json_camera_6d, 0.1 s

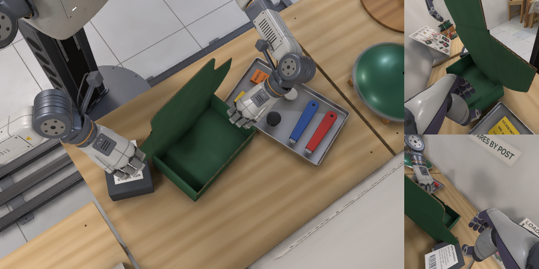R -172 41 995, 4 20 98, 86 50 -14, 44, tips 15 18 124, 21 77 125, 4 76 125, -12 77 122, -28 79 109. L 107 -72 1229, -18 19 96, 75 -61 26, 36, tips 15 -21 125, 22 -73 126, 4 -71 126, -13 -71 123, -28 -71 110. Base. Camera 1238, 5 -35 -94
{"right": {"position": [-0.172, 0.041, 0.995], "rotation": [0.513, -0.844, 0.154, 0.857, 0.495, -0.141], "gripper": 0.044, "thumb": [0.015, 0.018, 0.124], "index": [0.021, 0.077, 0.125], "middle": [0.004, 0.076, 0.125], "ring": [-0.012, 0.077, 0.122], "little": [-0.028, 0.079, 0.109]}, "left": {"position": [0.107, -0.072, 1.229], "rotation": [-0.634, -0.773, 0.032, 0.751, -0.606, 0.262], "gripper": 0.036, "thumb": [0.015, -0.021, 0.125], "index": [0.022, -0.073, 0.126], "middle": [0.004, -0.071, 0.126], "ring": [-0.013, -0.071, 0.123], "little": [-0.028, -0.071, 0.110]}, "base": [0.000, 0.000, 0.000]}

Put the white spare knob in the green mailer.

{"right": {"position": [-0.172, 0.040, 0.995], "rotation": [0.512, -0.845, 0.154, 0.858, 0.494, -0.140], "gripper": 0.044, "thumb": [0.015, 0.017, 0.124], "index": [0.021, 0.077, 0.125], "middle": [0.004, 0.075, 0.125], "ring": [-0.012, 0.078, 0.122], "little": [-0.027, 0.079, 0.109]}, "left": {"position": [0.134, -0.092, 1.220], "rotation": [-0.744, -0.668, 0.000, 0.639, -0.711, 0.292], "gripper": 0.067, "thumb": [0.015, -0.005, 0.124], "index": [0.022, -0.089, 0.125], "middle": [0.004, -0.088, 0.126], "ring": [-0.013, -0.085, 0.122], "little": [-0.028, -0.089, 0.109]}, "base": [0.000, 0.000, 0.000]}
